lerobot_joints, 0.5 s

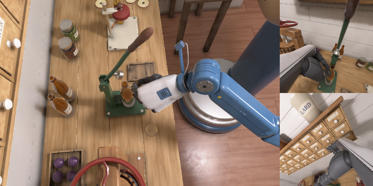R joints 66 40 -21 125 -114 83 -70, 666 -107 778, 22 92 -33, 95 -28 -14, 136, tips 21 -15 175, 30 148 177, 6 149 178, -18 150 173, -40 147 146. L joints -4 38 -2 136 22 -72 79, 625 284 269, 37 -52 -77, -82 -57 0, 0, tips 21 -52 177, 23 -77 178, 9 -64 92, -14 -60 82, -31 -59 74. Torso joints 586. Camera 617 624 1046, 1 -36 -93, -100 8 -4
{"right_j1.pos": 66.2, "right_j2.pos": 40.3, "right_j3.pos": -20.7, "right_j4.pos": 125.1, "right_j5.pos": -113.9, "right_j6.pos": 83.4, "right_j7.pos": -70.0, "right_grip.pos": 100, "right_thumb_x.pos": 21.2, "right_thumb_y.pos": -15.5, "right_thumb_z.pos": 175.3, "right_index_x.pos": 29.9, "right_index_y.pos": 148.4, "right_index_z.pos": 177.0, "right_middle_x.pos": 5.6, "right_middle_y.pos": 149.1, "right_middle_z.pos": 178.0, "right_ring_x.pos": -17.8, "right_ring_y.pos": 149.7, "right_ring_z.pos": 172.7, "right_little_x.pos": -39.9, "right_little_y.pos": 147.0, "right_little_z.pos": 145.9, "left_j1.pos": -4.1, "left_j2.pos": 37.8, "left_j3.pos": -2.5, "left_j4.pos": 135.9, "left_j5.pos": 22.2, "left_j6.pos": -72.1, "left_j7.pos": 78.6, "left_grip.pos": 0, "left_thumb_x.pos": 21.2, "left_thumb_y.pos": -52.0, "left_thumb_z.pos": 176.7, "left_index_x.pos": 23.5, "left_index_y.pos": -76.7, "left_index_z.pos": 178.2, "left_middle_x.pos": 8.9, "left_middle_y.pos": -63.6, "left_middle_z.pos": 92.2, "left_ring_x.pos": -14.2, "left_ring_y.pos": -59.9, "left_ring_z.pos": 81.8, "left_little_x.pos": -31.1, "left_little_y.pos": -58.8, "left_little_z.pos": 74.4, "t1.pos": 586.3}

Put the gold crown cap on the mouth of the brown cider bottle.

{"right_j1.pos": 66.1, "right_j2.pos": 40.4, "right_j3.pos": -20.6, "right_j4.pos": 125.2, "right_j5.pos": -113.8, "right_j6.pos": 83.4, "right_j7.pos": -70.0, "right_grip.pos": 100, "right_thumb_x.pos": 21.2, "right_thumb_y.pos": -15.5, "right_thumb_z.pos": 175.3, "right_index_x.pos": 29.9, "right_index_y.pos": 148.4, "right_index_z.pos": 177.0, "right_middle_x.pos": 5.6, "right_middle_y.pos": 149.1, "right_middle_z.pos": 178.0, "right_ring_x.pos": -17.8, "right_ring_y.pos": 149.7, "right_ring_z.pos": 172.7, "right_little_x.pos": -39.9, "right_little_y.pos": 147.0, "right_little_z.pos": 145.9, "left_j1.pos": -2.4, "left_j2.pos": 37.4, "left_j3.pos": -3.1, "left_j4.pos": 134.1, "left_j5.pos": 22.3, "left_j6.pos": -71.4, "left_j7.pos": 78.0, "left_grip.pos": 0, "left_thumb_x.pos": 21.2, "left_thumb_y.pos": -56.5, "left_thumb_z.pos": 175.7, "left_index_x.pos": 23.5, "left_index_y.pos": -72.2, "left_index_z.pos": 177.2, "left_middle_x.pos": 9.0, "left_middle_y.pos": -62.5, "left_middle_z.pos": 95.9, "left_ring_x.pos": -14.2, "left_ring_y.pos": -59.0, "left_ring_z.pos": 84.9, "left_little_x.pos": -30.1, "left_little_y.pos": -57.8, "left_little_z.pos": 76.4, "t1.pos": 586.3}
